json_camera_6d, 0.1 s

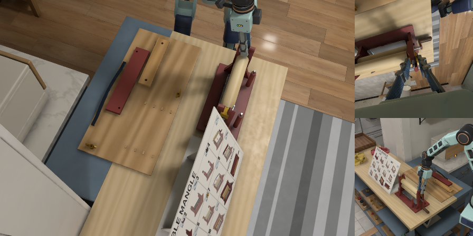R 233 -243 1141, 21 48 85, 33 -86 40, 26. Base. Camera 1108, 5 -41 -91
{"arm": {"position": [0.233, -0.243, 1.141], "rotation": [-0.922, -0.194, 0.335, 0.326, -0.856, 0.400], "gripper": 0.026}, "base": [0.000, 0.000, 0.000]}

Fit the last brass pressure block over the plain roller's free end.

{"arm": {"position": [0.233, -0.243, 1.140], "rotation": [-0.922, -0.196, 0.335, 0.326, -0.858, 0.396], "gripper": 0.015}, "base": [0.000, 0.000, 0.000]}
